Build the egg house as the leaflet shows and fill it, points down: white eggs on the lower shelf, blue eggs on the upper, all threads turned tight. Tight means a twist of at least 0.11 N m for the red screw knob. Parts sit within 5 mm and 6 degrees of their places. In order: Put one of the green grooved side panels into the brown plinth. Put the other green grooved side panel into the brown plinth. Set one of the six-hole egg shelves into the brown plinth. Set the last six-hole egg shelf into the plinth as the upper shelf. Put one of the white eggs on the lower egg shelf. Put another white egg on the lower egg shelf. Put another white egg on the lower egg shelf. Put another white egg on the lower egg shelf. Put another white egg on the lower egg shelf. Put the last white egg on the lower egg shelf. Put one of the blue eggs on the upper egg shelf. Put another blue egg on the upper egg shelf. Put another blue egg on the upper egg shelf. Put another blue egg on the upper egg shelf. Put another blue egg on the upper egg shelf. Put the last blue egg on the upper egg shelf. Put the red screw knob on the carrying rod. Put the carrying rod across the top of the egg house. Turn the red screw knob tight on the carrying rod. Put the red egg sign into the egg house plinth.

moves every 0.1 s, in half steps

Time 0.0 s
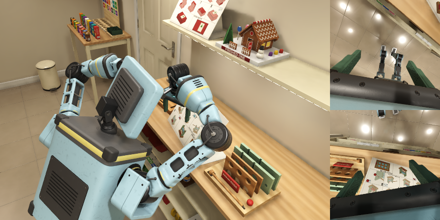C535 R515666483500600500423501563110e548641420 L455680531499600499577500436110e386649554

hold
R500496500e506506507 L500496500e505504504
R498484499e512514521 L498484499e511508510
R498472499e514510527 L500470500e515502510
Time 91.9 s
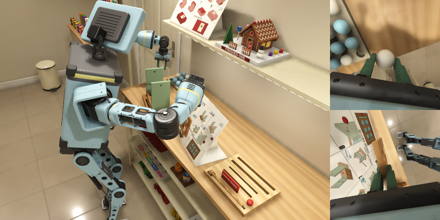C535 R529693517484598507406487468008e504646444 L494707687488599506401488505042e426643682

L411454430506468513500
L415456425508468514500e454486511
L422458418508466514500e473484504
L429460411508464514500e486482500
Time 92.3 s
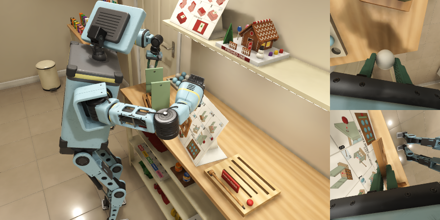C535 R529693517484598506406487468008e504646444 L476698669478597509404480479042e415641685

L436460406509464513500e496480498
L438462402509464513500
L438462399509464513500
L439462401509464513500
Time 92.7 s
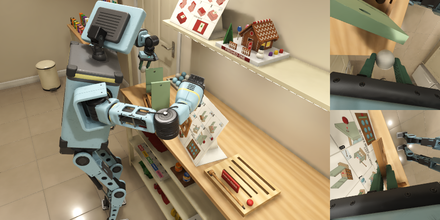C535 R529693517484598506406487468008e504646444 L463689648467594509415475453042e416637684

L443472403508464511500
L454486405506466505500
L478518410503470493500e531478485
L500552417499476481500
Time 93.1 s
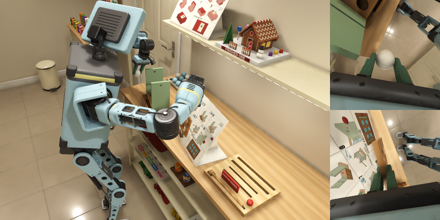C535 R529693517484598506406487468008e504646444 L456690628467594506428479433042e422632681

L516576422496480471500
L526590425495482465500
L527588431495484465500
L525578438495486469500e552516480
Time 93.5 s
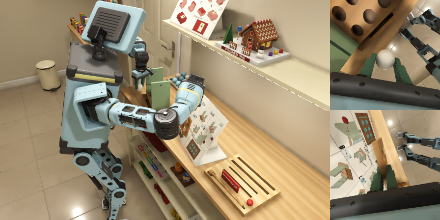C535 R529693517484598506406487468008e504646444 L461708613490600502434495425042e431635679

L519556454497490478500
L512534472498494487500
L505516487
hold
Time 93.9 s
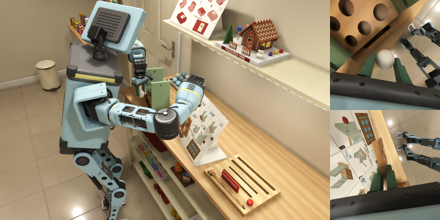C535 R529693517484598506406487468008e504646444 L463715608499600501437500422042e438637676

L500500500499500498500
L500500500
hold
L503500500
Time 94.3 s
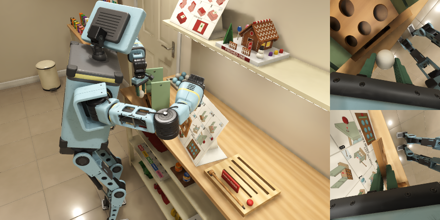C535 R529693517484598507406487468008e504646444 L463715608500600501437500422042e438637676

L517502503
L536502509
L564502514
L587502519
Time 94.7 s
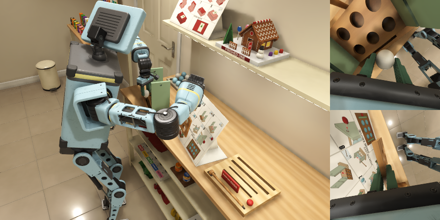C535 R529693517484598506406487468008e504646444 L474715610499600501437500422042e440637675

L599502523500502500500e527498483
L598504524e531498478
L583514520500500500500e531506481
L566526514e531514481
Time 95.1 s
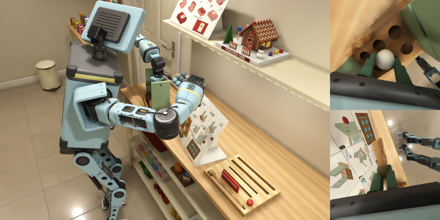C535 R529693517484598506406487468008e504646444 L493718615498600500437499422042e446638671

L540536508
L521538505
L506536501
L501524502
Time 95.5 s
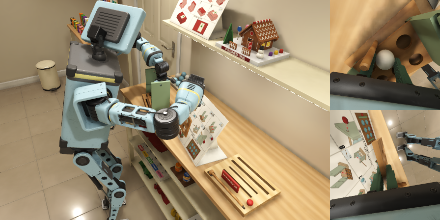C535 R529693517484598506406487468008e504646444 L497725617498600501437500422042e450642669

L502514499
L502510496
hold
hold
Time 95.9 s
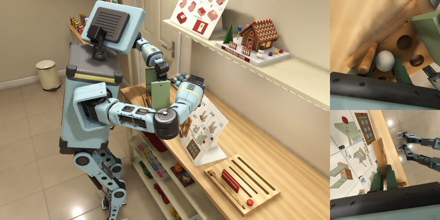C535 R529693517484598506406487468008e504646444 L498726617498600501437500422042e450643669

L499506498500502500510
L499506498500502500505
hold
hold
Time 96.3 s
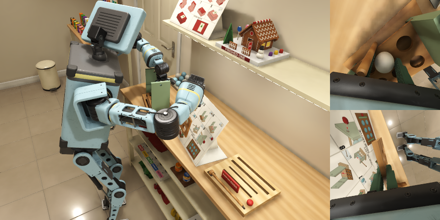C535 R529693517484598507406487468008e504646444 L498727616498600501436500423047e451643669

L500496500
L500482500
L500466500
L492452499
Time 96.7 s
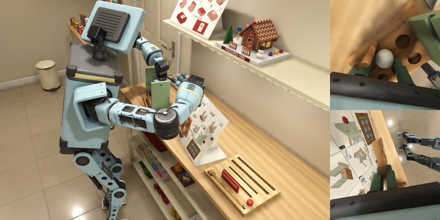C535 R529693517484598507406487468008e504646444 L497722616499600501436500423047e450642669

L474446494e480470509
L436462486e470474516
L400484480e460486526
L385496476e461496525
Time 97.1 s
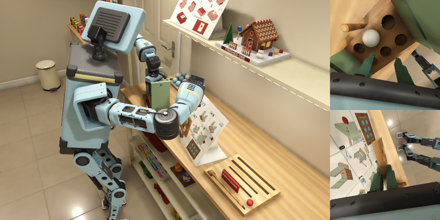C535 R529693517484598507406487468008e504646444 L485715613499600501436500423047e443637673

L391496477e466500522
L431488490e475494513
L482482506501500502500
L543474523502500503500
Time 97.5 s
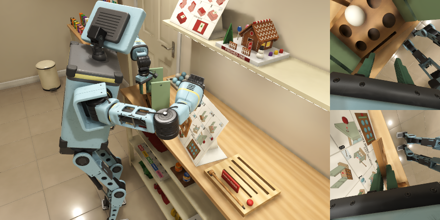C535 R529693517484598507406487468008e504646444 L471711612499600502436500423047e437636676

L587468536504502502506
L604464544506502501500e522482482
L604464546506502501500e525482480
L598468555505498497500e518488484
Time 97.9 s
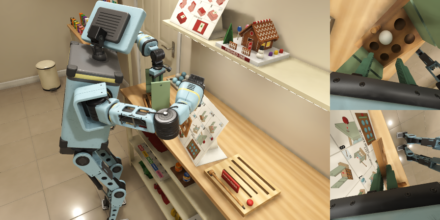C535 R529693517484598506406487468008e504646444 L493704622498600505435502424053e441632673

L590476568507492493500
L582484584509488489500
L574488594508486487500
L566492600507484485500
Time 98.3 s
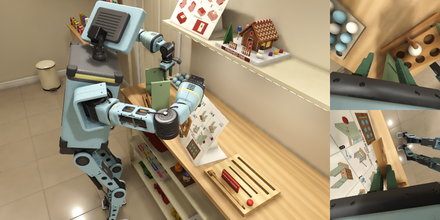C535 R529693517484598506406487468008e504646444 L510700641504599510443511418053e442633673

L553496602504486485500e482506513
L527504604501490487500e469512522
L501512605496494488500e450522533
L478522607491498491500e435530539
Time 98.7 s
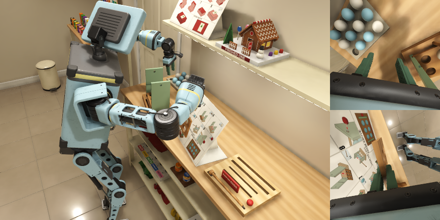C535 R529693517484598507406486468008e504646444 L514702661511599510450515415053e435636677

L465522606489500491500e426530538
L459528608487500492500e426534533
L460526607487502492500e437530525
L459526605488502494500e447526518
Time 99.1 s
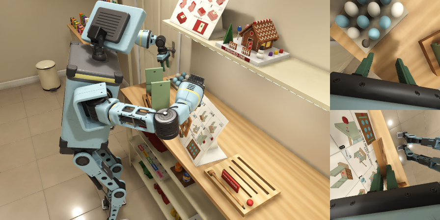C535 R529693517484598507406487468008e504646444 L505707684518598501450509414053e420643684

L461526604490502493500e453526514
L463522597490500493500e467518509
L467520585491500494500
L477514561494502495500
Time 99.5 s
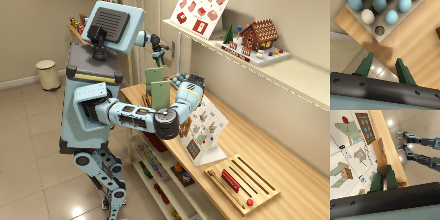C535 R529693517484598507406487468008e504646444 L497712705523597492450505414053e412647686

L487510536496500498500
L494504516
L500500503500500500500
L500500500
L500500500
hold
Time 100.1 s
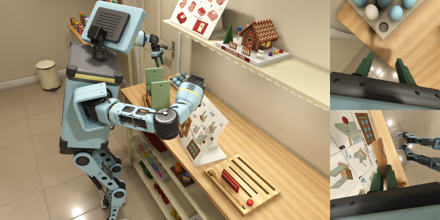C535 R529693517484598507406487468008e504646444 L495713710524597490450504414053e411649686

B498503495
B494508487
B489514478
B485519469
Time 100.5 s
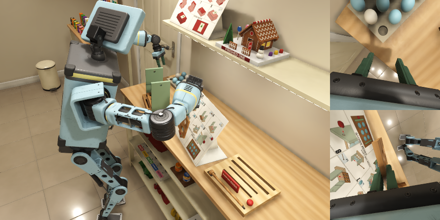C535 R526693514484598507405486472008e497646443 L498713709523597490446504416053e414648689

B482524462
B479529455
B476532450
B475534446
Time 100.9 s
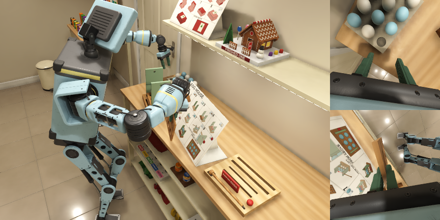C535 R512693510485598509402487483008e472646441 L507713706522597487437504422053e422648696

B474536443
B474537441
B474537442
B474536444
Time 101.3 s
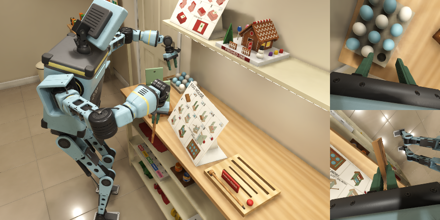C535 R487693505487598512401487502008e438646445 L521713698519597483423504436053e435648704

B475534447
B478530452
B481526458
B483522464
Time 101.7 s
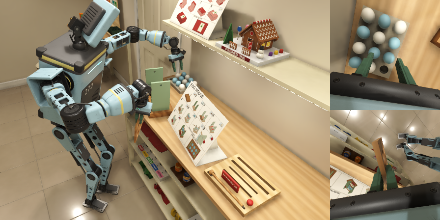C535 R468693505489598513402487517008e411646452 L530713691516597480414504448053e446648710

B487517472
B491512481
B495506490
hold
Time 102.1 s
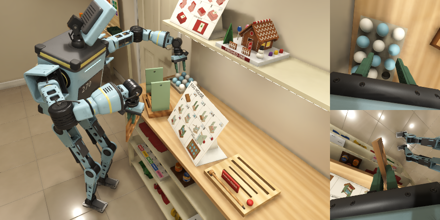C535 R460693505490599514404487524008e400646457 L534713687515597479411504454053e451648711

hold
hold
hold
hold
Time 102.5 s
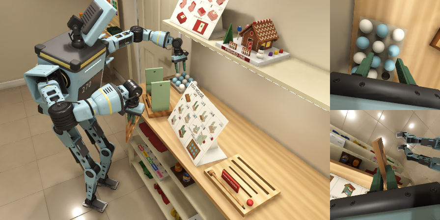C535 R460693505490598514404487523008e400646457 L534713687515597479411504454053e451648711

L496502524501508498500
L494506545503514499500
L492508555503516499500
L494506552503516499500
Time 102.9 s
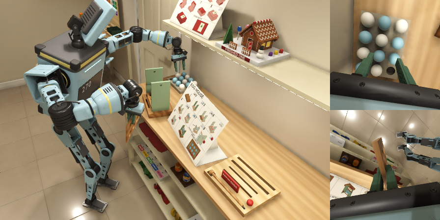C535 R460693505490598514404487523008e400646457 L533714695514597479408505462053e450650713

L497504533503510499500
hold
hold
hold
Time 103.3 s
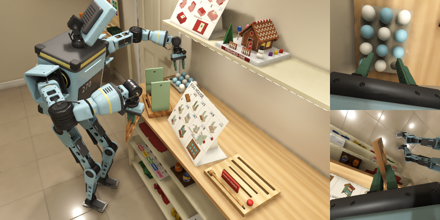C535 R460693505490598514404487523008e400646457 L533715699514597479406506466053e449650713

hold
hold
B503498502
B510492508
B519485516
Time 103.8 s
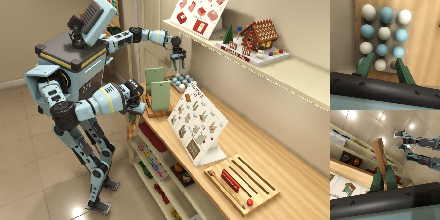C535 R463692504490599514403487522008e402646455 L532715699514597479407506464053e449650712

B529478523
B536473527
B539470530
B538471531
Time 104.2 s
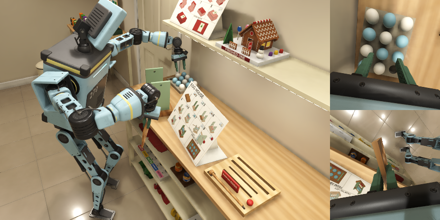C535 R482693495488598513402487514008e424646443 L535715696516597481410506457053e450650703

B535474528
B529478523
B520484517
B510492509
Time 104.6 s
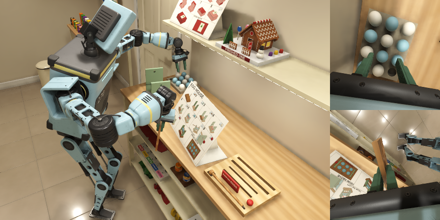C535 R497693491487598513401486507008e444646434 L536715694517597482413506451053e451650695

hold
hold
hold
hold
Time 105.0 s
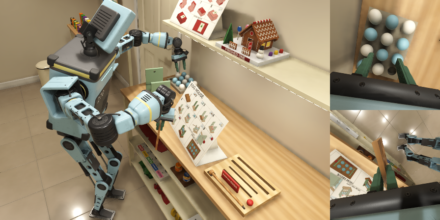C535 R496693492488598512401487507008e445646434 L535715695517597482413506451053e451650695

hold
hold
hold
hold
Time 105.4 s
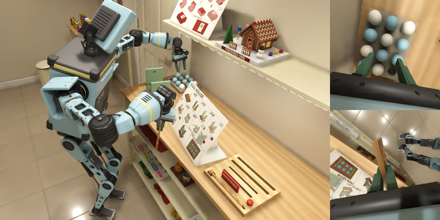C535 R496693491488598512401487507008e445646434 L535715695517597482413506451053e451650695

hold
L501500498500498500500
L502502497498484499500
L505502496499468497500
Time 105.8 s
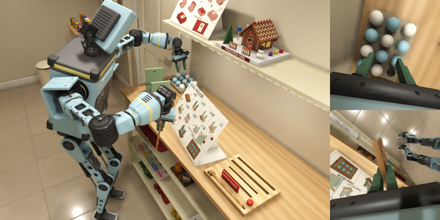C535 R496693491488598512401487507008e445646434 L536715694518597482416506446053e450650695

L509504494499450497500
L510504492498436496500
L511506490496432495500
L511506490496430495500
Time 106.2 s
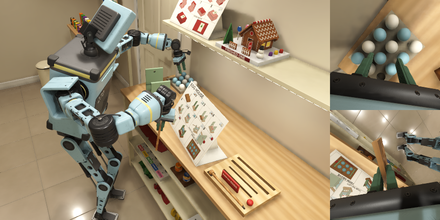C535 R496693491488598512401487507008e445646434 L538716692528596493453507412053e447651697

L510506492496430495500
L510506492496430495500e507492497
L508506491497430498500
L508504491498430496500
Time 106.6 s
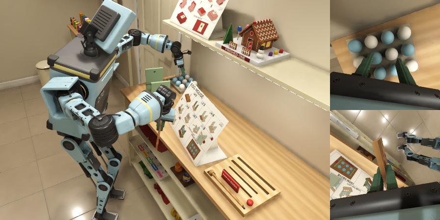C535 R496693491488598512401487507008e445646434 L540717691530595508504507400053e449650696

L505508492496428495500
L505508492496428495500
L505508492498430496500
L506506490498430496500e533490478
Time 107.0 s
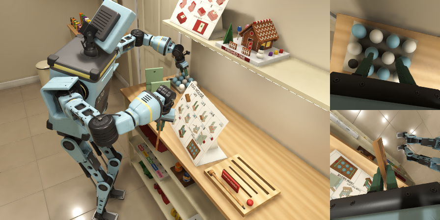C535 R496693491488598512401487507008e445646434 L542719689526594522555505417053e454649693

L504506490496430495500e536488476
L504506490496430495500
L504510490497432498500
L504514490497438498500
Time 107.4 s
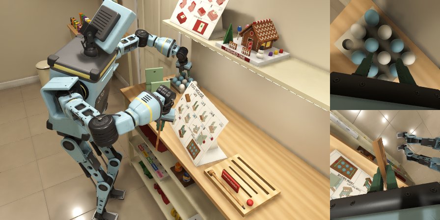C535 R496693491488598512401487507008e445646434 L543721687514594531589501455053e462648687

L503526492499460497500
L499534497499484497500
L497524501498496499500
L499508502
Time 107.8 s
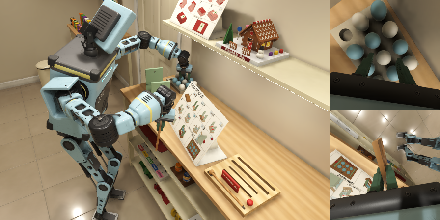C535 R496693491488598512401487507008e445646434 L542726686511594532595500467053e465650685

L500500500500500500500
hold
L500502500
L500510500
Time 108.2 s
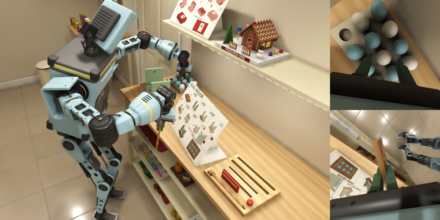C535 R496693491488598512401487507008e445646434 L542727686511594532595500467053e465650685

L500522500
L501534498
L501542498500502500500e511510490
L500536500
